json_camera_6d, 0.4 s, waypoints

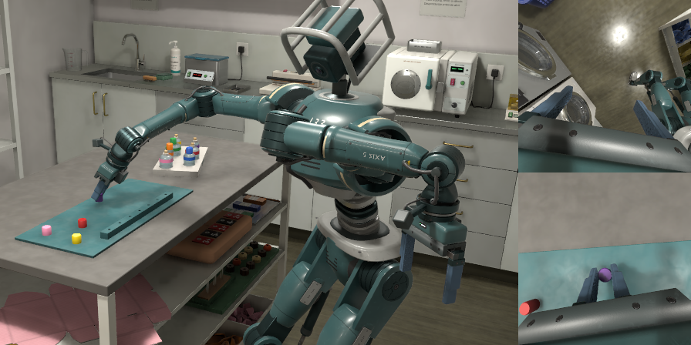R -485 64 1830, -52 76 38, 22 -31 92, 23. L 292 187 1058, -4 95 32, -39 -31 87, 110. Base. Camera 706, 4 -95 -32
{"right": {"position": [-0.485, 0.064, 1.830], "rotation": [-0.822, -0.570, 0.008, 0.224, -0.309, 0.924], "gripper": 0.023}, "left": {"position": [0.292, 0.187, 1.058], "rotation": [-0.921, 0.090, -0.378, -0.387, -0.308, 0.869], "gripper": 0.110}, "base": [0.000, 0.000, 0.000]}

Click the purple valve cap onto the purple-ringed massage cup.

{"right": {"position": [-0.481, 0.018, 1.822], "rotation": [-0.820, -0.573, 0.015, 0.233, -0.309, 0.922], "gripper": 0.000}, "left": {"position": [0.292, 0.187, 1.058], "rotation": [-0.921, 0.090, -0.378, -0.387, -0.308, 0.869], "gripper": 0.110}, "base": [0.000, 0.000, 0.000]}
